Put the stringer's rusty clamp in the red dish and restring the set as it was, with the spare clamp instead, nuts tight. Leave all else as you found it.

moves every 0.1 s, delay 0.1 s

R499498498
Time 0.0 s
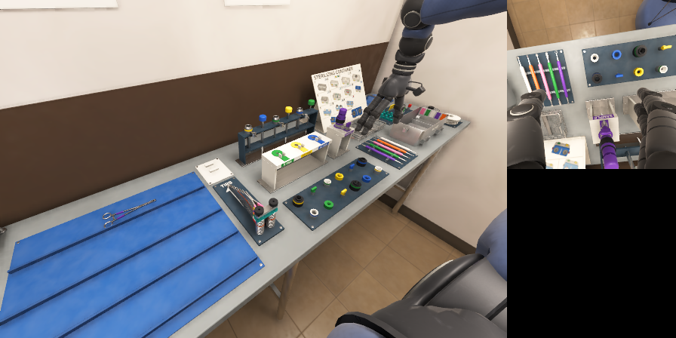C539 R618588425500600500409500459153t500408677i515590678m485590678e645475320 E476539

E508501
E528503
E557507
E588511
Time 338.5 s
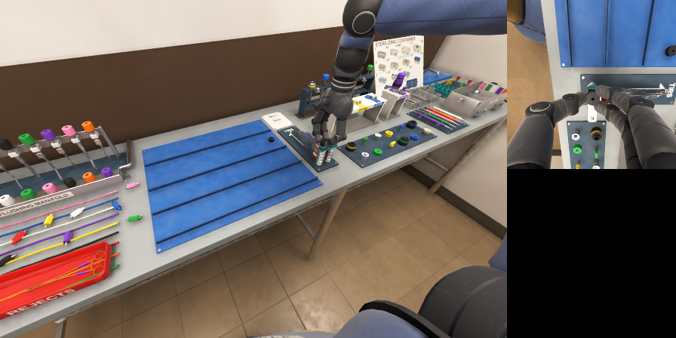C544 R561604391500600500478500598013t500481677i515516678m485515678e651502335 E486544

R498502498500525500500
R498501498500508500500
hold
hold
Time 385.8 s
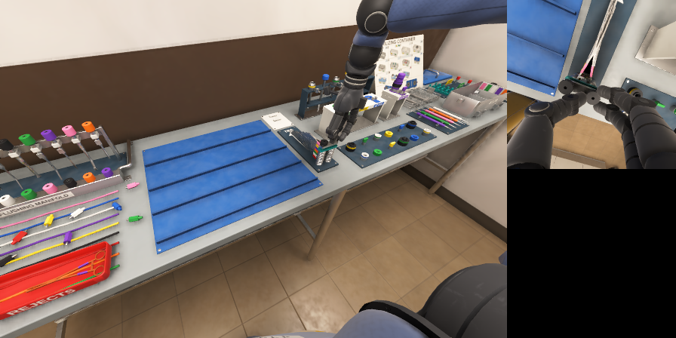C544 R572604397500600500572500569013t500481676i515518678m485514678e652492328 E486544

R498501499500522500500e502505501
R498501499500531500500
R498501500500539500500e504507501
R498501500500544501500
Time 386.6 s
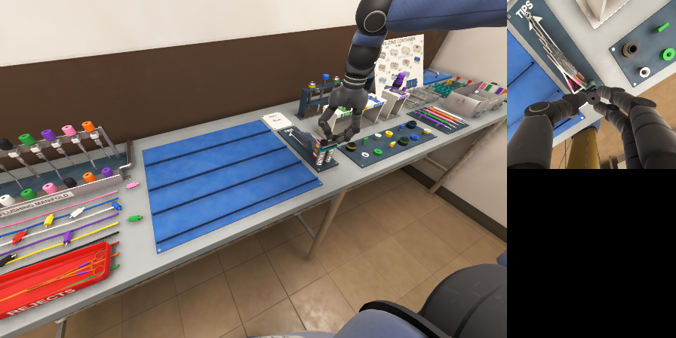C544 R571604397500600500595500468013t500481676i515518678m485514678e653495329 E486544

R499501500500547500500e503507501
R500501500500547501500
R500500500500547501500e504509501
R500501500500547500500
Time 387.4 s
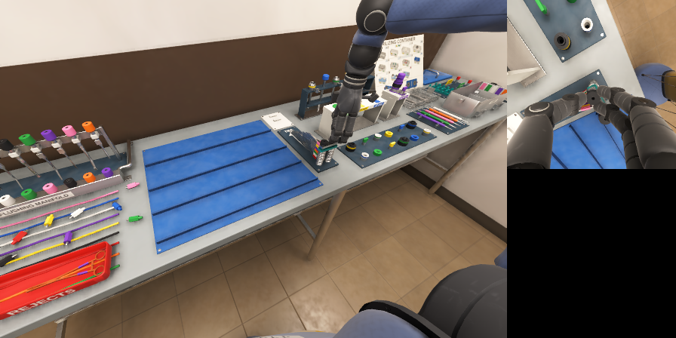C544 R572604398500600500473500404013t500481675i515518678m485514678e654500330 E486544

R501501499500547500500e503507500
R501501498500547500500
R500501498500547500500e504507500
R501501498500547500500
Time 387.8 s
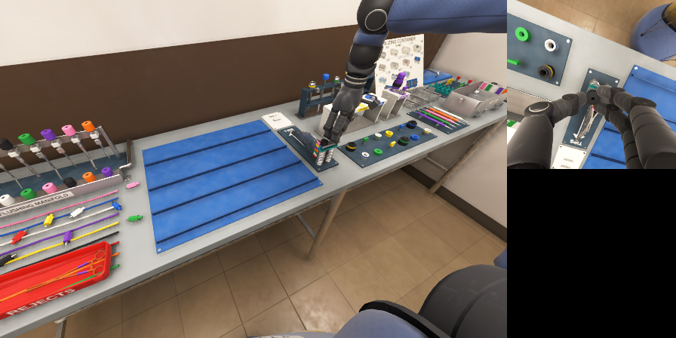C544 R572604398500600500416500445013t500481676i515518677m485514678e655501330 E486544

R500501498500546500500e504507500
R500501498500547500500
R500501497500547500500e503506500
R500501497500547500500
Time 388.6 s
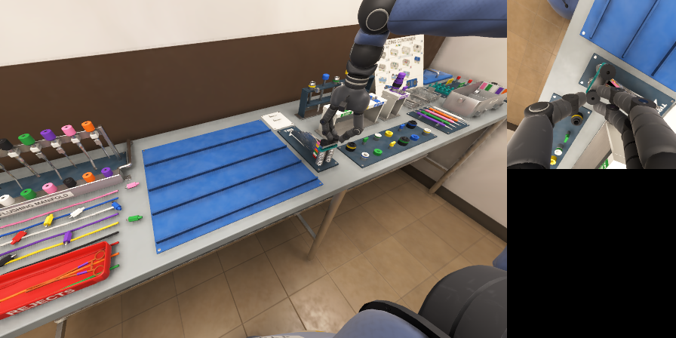C544 R573604397500600501428500569013t500481676i515518677m485514678e656504330 E486544

R498501497500546500500e502505501
R498501497500546501500
R498501498500547501500e502505500
R498501498500543500500
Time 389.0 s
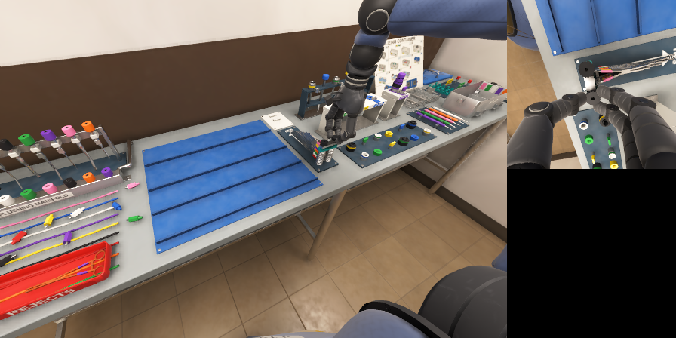C544 R572604397500600501499499600013t500481675i515518677m485514678e657506330 E486544

R498501498500525500500
R498501498500508500500
hold
hold
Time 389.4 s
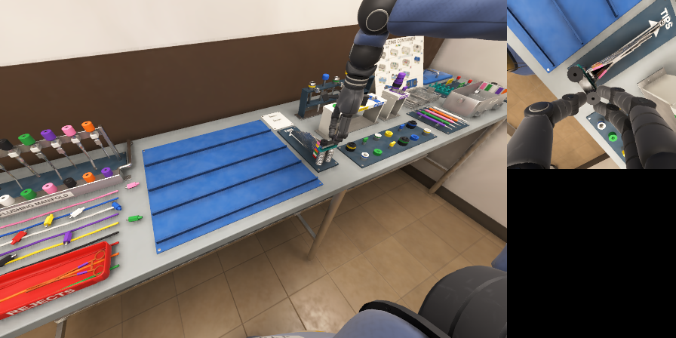C544 R572604397500600501522499598013t500481675i515518677m485514678e657506331 E486544

R499498499
hold
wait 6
R499500499500499500500t500507498m500496499
R499501498500498500500t500503499i500497499m500498499e500497498
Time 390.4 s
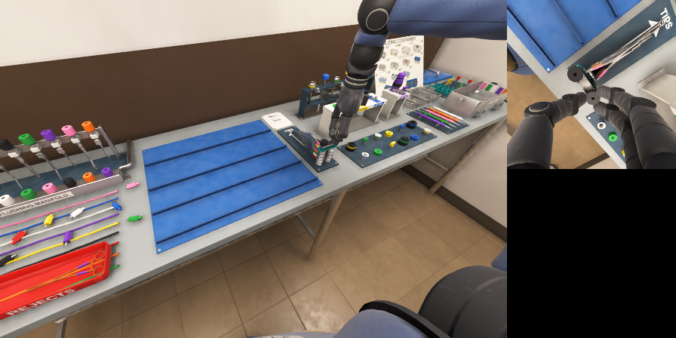C544 R572604396500600501522499598013t500481676i515518678m485514678e657506331 E486544

R498499498500495500500t500499500i500501500m500501500e499492497
R498497499500489500500t500498500i500502500m500502500e499492497
R499494499500475500500t500497500i500502500m500503500
R498491500500460500500t500496500i500503500m500503500e499494498
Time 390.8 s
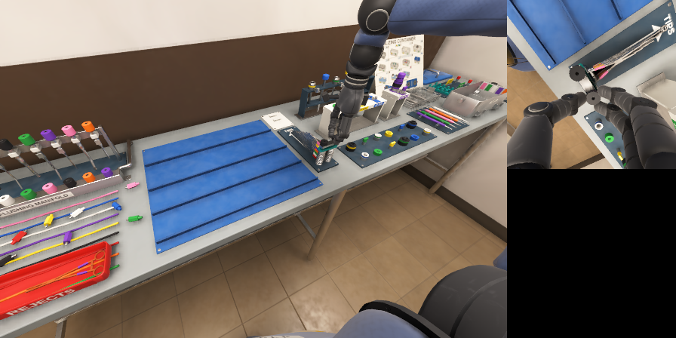C544 R572604396500600500513500599016t500480676i515520678m485516678e656503330 E486544

R498492500500454500500t500498500m500502500e498493498
R499494499500453499500m500502500e499496499
R500496499500454499500m500505500e500499499
R499497500500454500500t500499501i500501500e500498499
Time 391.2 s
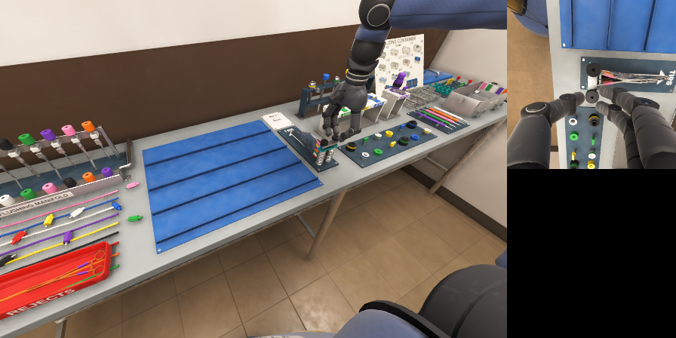C544 R572601397500600500449500586022t500477676i515522678m485519678e655500329 E486544

R499498500500453500500
R499498500501453499500e499497500
R499498499501453499500t500499500
R499497499500453500500e500498499
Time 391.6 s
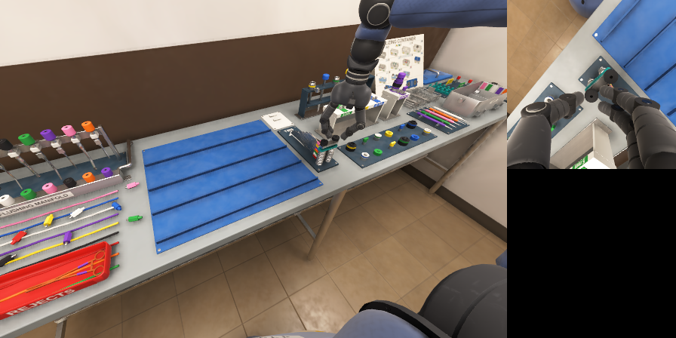C544 R572601397500600501402500522025t500476677i515523678m485523678e654498328 E486544

R499498499500453500500
R499499499500454499500e499497499
R500499498500454499500
R499498499500453500500e500497498
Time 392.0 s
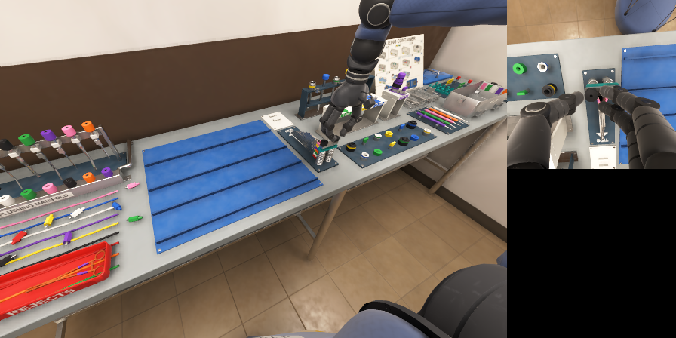C544 R572601397500600500412500452026t500475676i515523678m485523678e653496328 E486544

R499498499500454500500
R499498498501455500500
R499499498501455500500
R500499499500454499500
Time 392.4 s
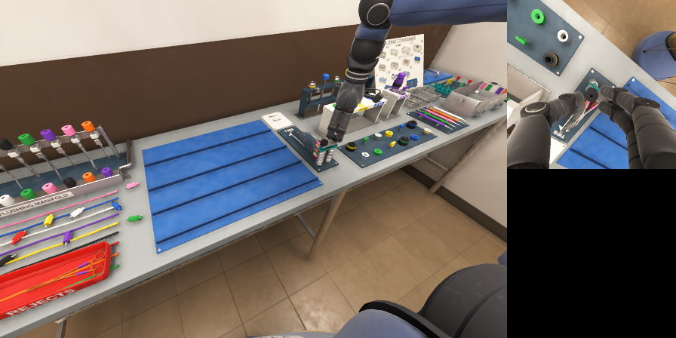C544 R572600397500600500457500410026t500475676i515523678m485523678e653495327 E486544

R499499499500453499500
R499498499500453500500e500499499
R500498498500454500500
R499498498501454500500e500497498
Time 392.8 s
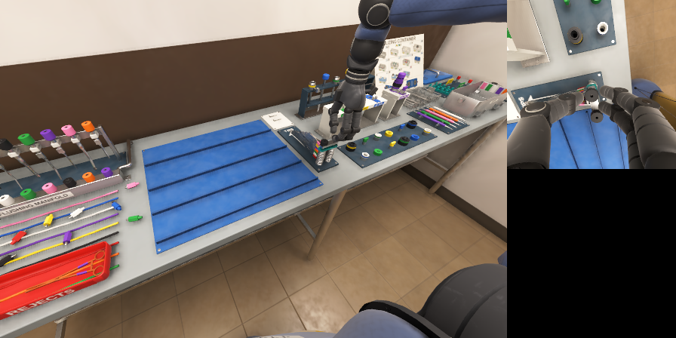C544 R572600397500600500527500404026t500475676i515523678m485523678e653494327 E486544

R499499499501453500500
R499498499500453499500
R499498499500453499500e498496500
R499498499500453500500
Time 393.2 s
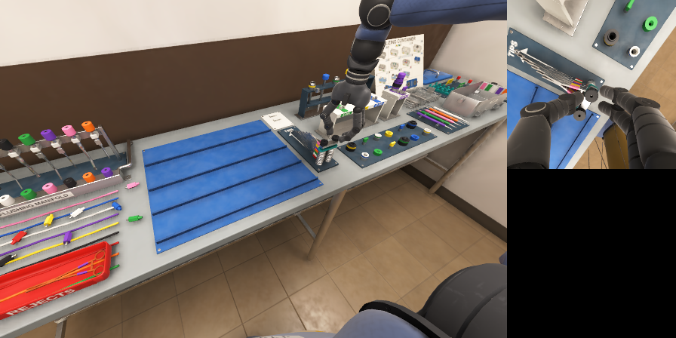C544 R572601397500600500584500446026t500475676i515523678m485523678e652493327 E486544

R499498498500454500500e500497498
R500499498501454500500
R499499499501453500500e499497498
R499500499500453499500
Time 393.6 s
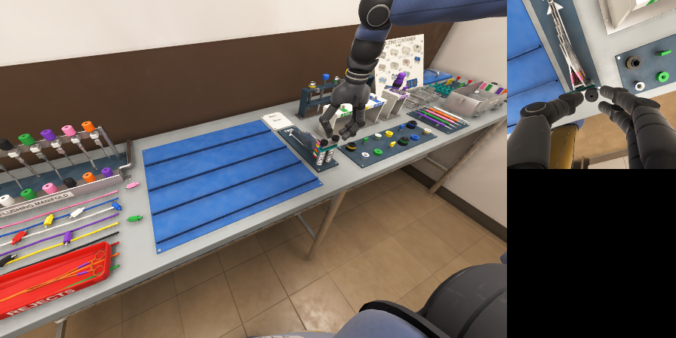C544 R572601397500600501597500524026t500475676i515523678m485523678e651490326 E486544

R499501499500454499500
R499503499500464500500
R500505499500477500500
R500504499500489500500
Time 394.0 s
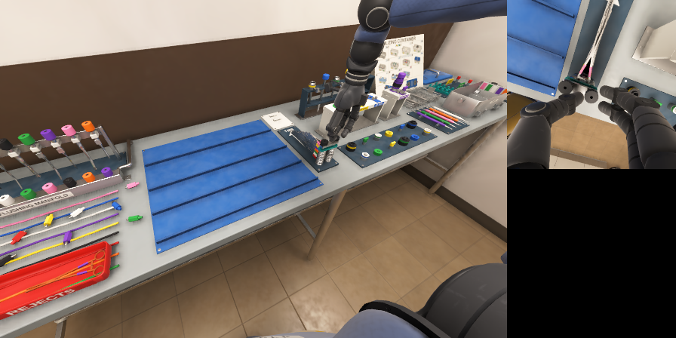C544 R572602397500600500566500575026t500475676i515523678m485523678e651489326 E486544

R499501498
hold
hold
R499498499t500501500i500499500m500499500
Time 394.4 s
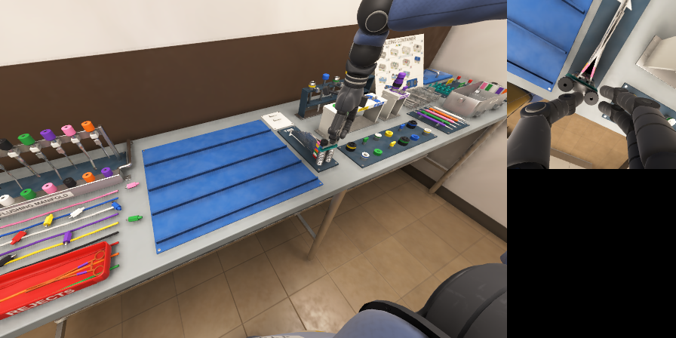C544 R572603397500600500562500579026t500475676i515523678m485523678e651489327 E486544

R499498499500502500500t500505500i500495500m500495500
hold
R499498499500502500500t500501500i500495500m500495500
R499498499500503500500t500499500i500495500m500495500
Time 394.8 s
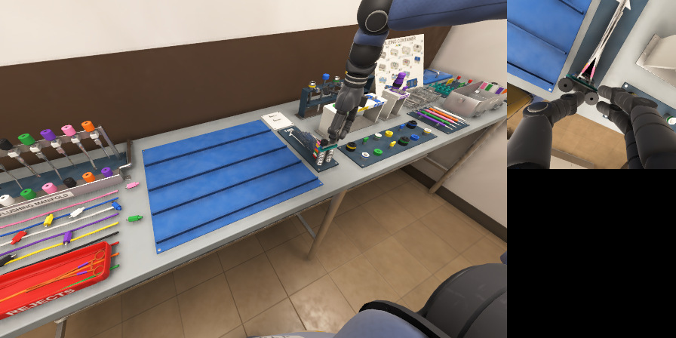C544 R572603397500600500563500577019t500478677i515519678m485519678e651489327 E486544

R499498499500503500500i500495500m500495500
R499498499501504500500i500495500m500495500
R499499499501509500500i500495500m500499500
R499499498500524500500t500503499i500499499m500498499
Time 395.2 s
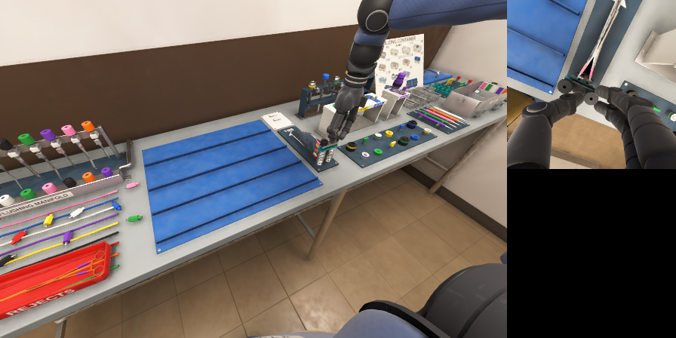C544 R572603397500600501568500573017t500476677i515515678m485515679e651490327 E486544

R499498498500539500500t500507498i500497498m500496498
R499499498500546500500t500510497i500496498m500493497e503508502
R499499498500548500500t500510496i500494497m500491496
R499498498500548500500t500511496i500493497m500490496e503507502
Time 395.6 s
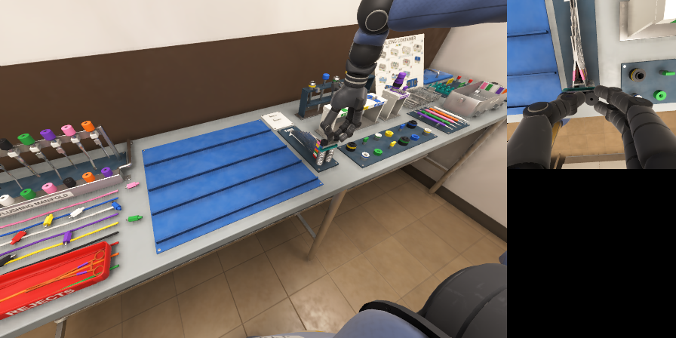C544 R572603397500600500599500513013t500479676i515514678m485515678e652493327 E486544

R500498498500547500500i500492497
R499498498500547500500e503507502
R499498498500547500500
R499498498500546500500e504507501
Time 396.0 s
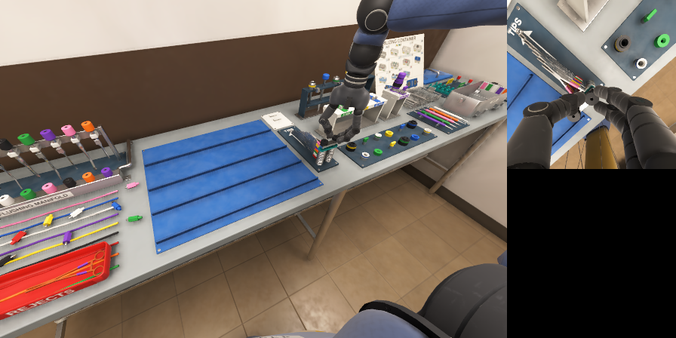C544 R572603397500600500587500451013t500479676i515513677m485515678e653495328 E486544

R499498498500546501500
R499498498500546500500e503506501
R499498498500545500500
R498498498500545500500e502505501
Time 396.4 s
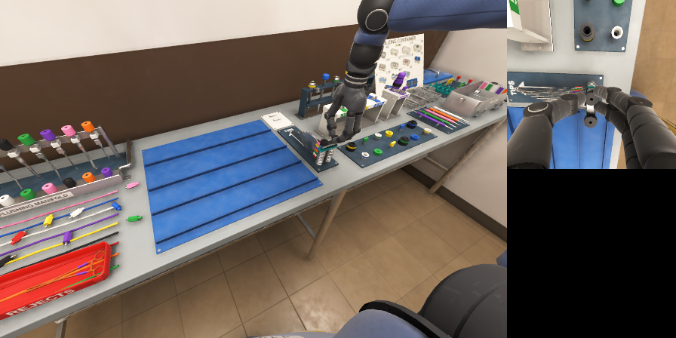C544 R572603397500600500534500406013t500479676i515513677m485515678e653497328 E486544

R498498498500546500500
R498498499500546500500e502506502
R498498499500546500500
R498498499500545500500e502505501
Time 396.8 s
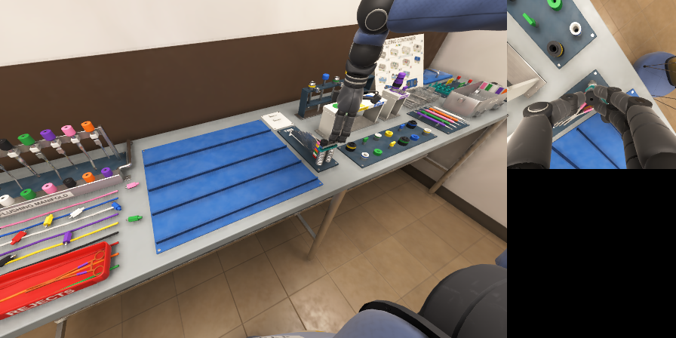C544 R572603397500600500465500406013t500479676i515513677m485515678e654499329 E486544

R498498499500545501500
R498498499500546500500e503505500
R499499499500546500500
R498498499500545500500e502505501
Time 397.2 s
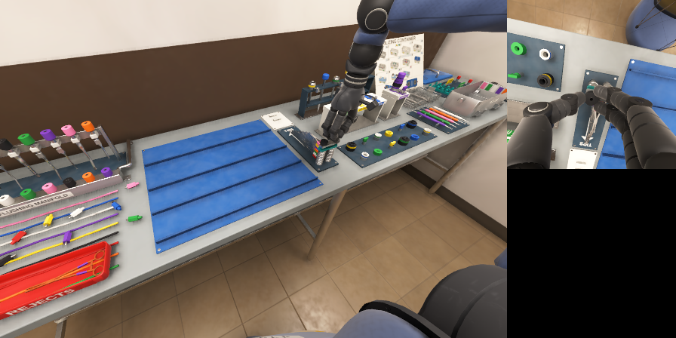C544 R572603397500600500409500459013t500479676i515512677m485515678e655501330 E486544

R499498499500545500500i500494498
R499498499500546500500e502505501
R499499499501546501500
R499499499501546500500e503506500
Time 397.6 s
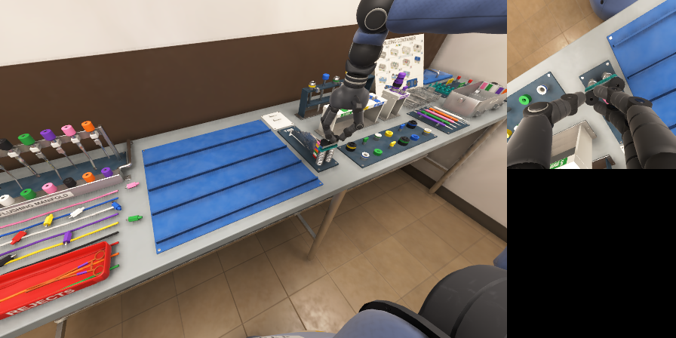C544 R572603397500600500402500520013t500478676i515513677m485515678e655502330 E486544

R499498499500546500500
R499498500500545500500e501504501
R499499500500545501500
R499498499500546500500e503504500
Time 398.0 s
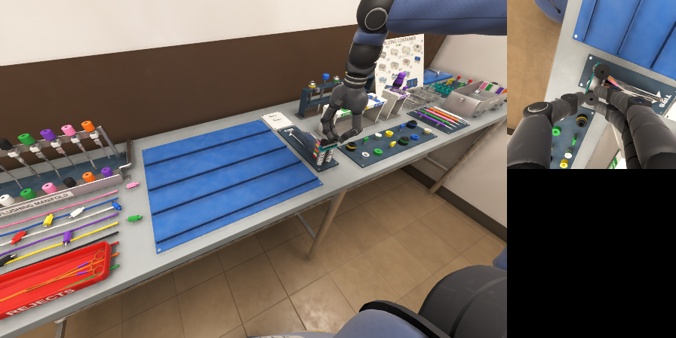C544 R572603397500600500445500584013t500479676i515512677m485515678e656504330 E486544

R500498499500546500500
R499499499500545500500e503505500
R499499499500544500500
R500498499500530500500
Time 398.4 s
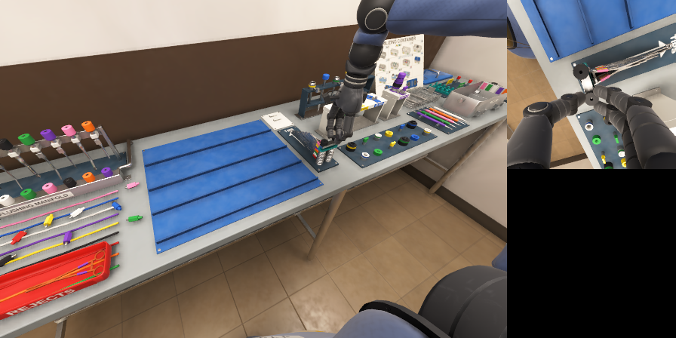C544 R572603397500600500503500600013t500479676i515513677m485515678e656505331 E486544

hold
R499499498501502500500
hold
Rt500507497i500496498m500492497
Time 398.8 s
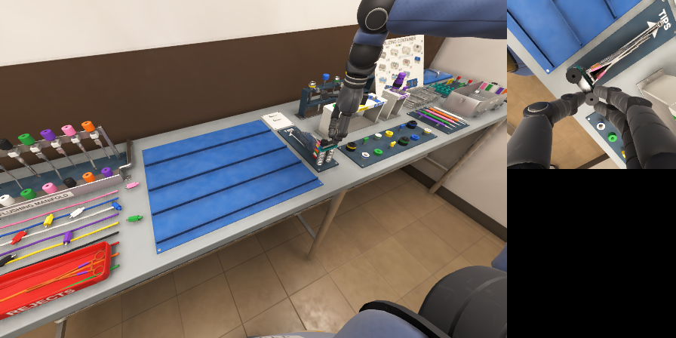C544 R572603397500600501522499598013t500479676i515513677m485515678e656506331 E486544

Rt500506498i500497499m500494498
R500498499500499500500t500502499i500499499m500497499
R500498499500498500500t500499500i500501500m500501500
R499497498500495500500t500499500i500502500m500502500e498495499
R499495498500492500500t500498500i500503500m500503500e497489497
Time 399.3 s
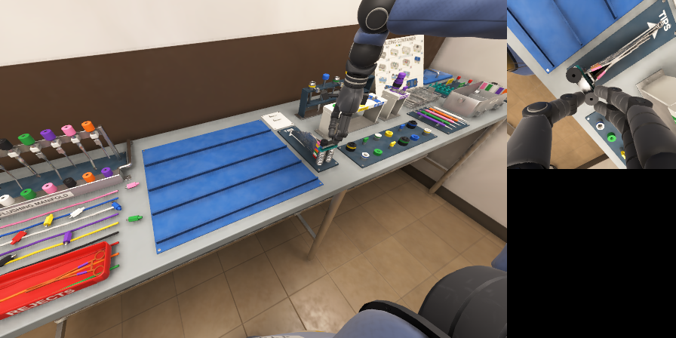C544 R572603397500600501520499598015t500477676i515514677m485515678e656506331 E486544

R499493499500482500500t500496500i500504500m500504500e496486496
R500493499500470499500e497489497
R500493499500463499500t500499500i500506500m500505500e499494498
R499495499500459500500t500502500e500498499
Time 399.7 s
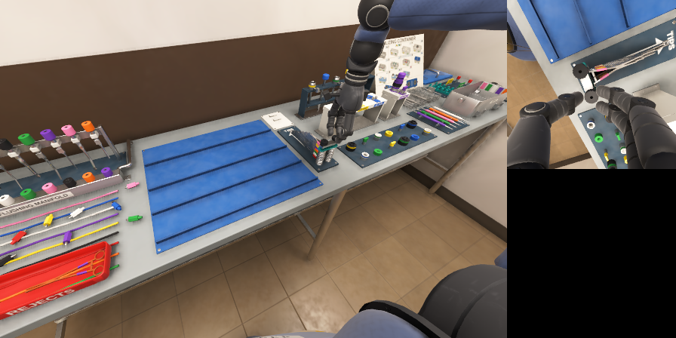C544 R572601397500600500492500600022t500474676i515518678m485519678e655500329 E486544

R499498499500456500500t500502500i500504500e500499499
R499499499500454500500
R499498499500453500500e500498499
R499498498501453499500i500501500
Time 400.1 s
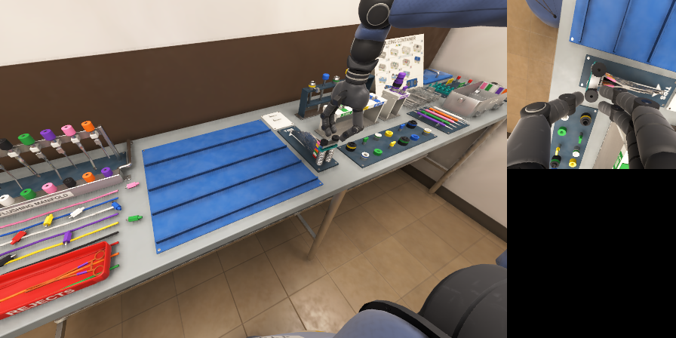C544 R572601397500600500432500573025t500475676i515522678m485523678e654498329 E486544

R499498498501453499500e500498499
R499498499500453500500
R499498499500454500500e499497499
R499499499500454499500
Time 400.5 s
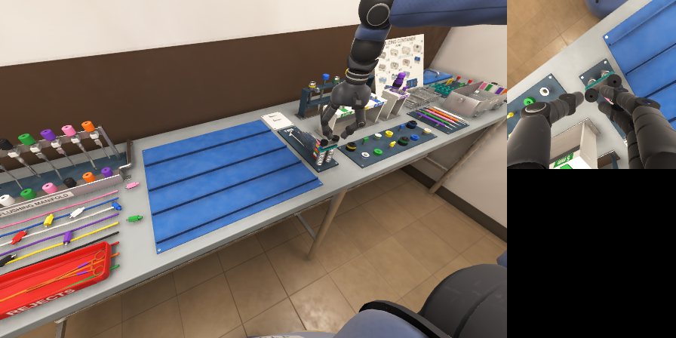C544 R572601397500600500400500509025t500475676i515523678m485523678e654497328 E486544

R499498499500453499500e499497499
R500498498500454500500
R500498498500455500500
R499499499500455500500
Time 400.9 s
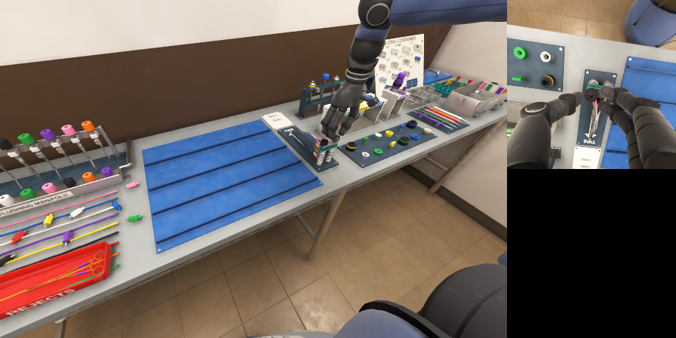C544 R572600397500600500419500441025t500475676i515523678m485523678e653495327 E486544

R499499499500454500500
R499498499501453499500
R499498498501453499500e500497499
R499498498500454500500
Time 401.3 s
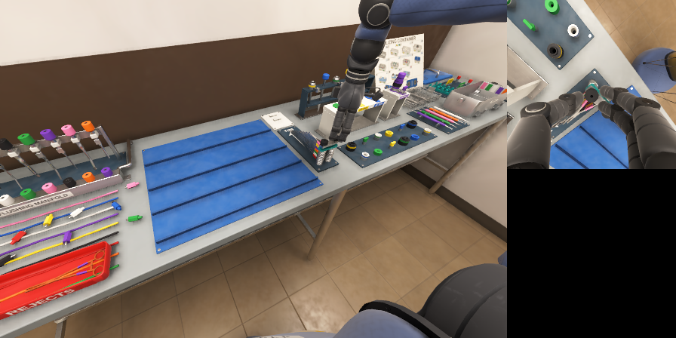C544 R572600397500600500477500403025t500475676i515523678m485523678e653495328 E486544

R499498499500454500500e499497499
R499499499500453500500
R499498499500453500500e499497499
R499498499500453499500
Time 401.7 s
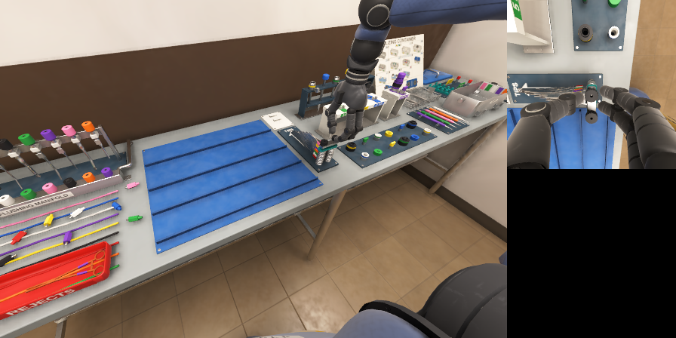C544 R572601397500600500555500416025t500475676i515523678m485523678e652492327 E486544

R499498499501453499500e499496499
R499499498501454500500
R500498498500454500500e499497498
R500499499500453500500
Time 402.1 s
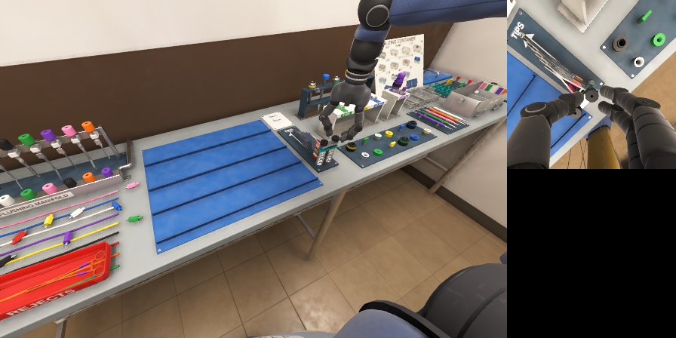C544 R572601397500600500596500473025t500475676i515523678m485523678e651490326 E486544

R499498499500453500500e498496499
R499499499500453500500
R499500499500453500500e497496500
R500502498500455499500
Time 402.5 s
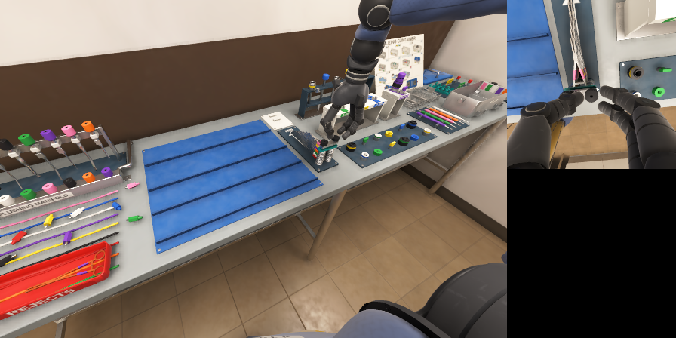C544 R572601397500600500593500536025t500475676i515523678m485523678e650488326 E486544

R499503498501467500500e502508503
R499505499500480500500e508518505
R500504499500490500500e506515505
hold
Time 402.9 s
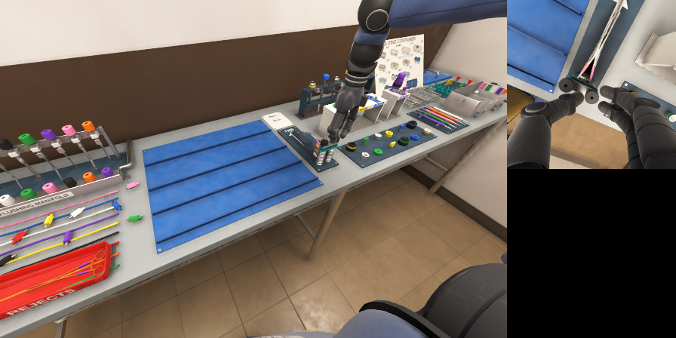C544 R572603397500600500562500579025t500475676i515523678m485523678e651490327 E486544

hold
hold
R499498498500501500500t500503500i500498500m500497500
R499498499500502500500t500504500i500496500m500495500
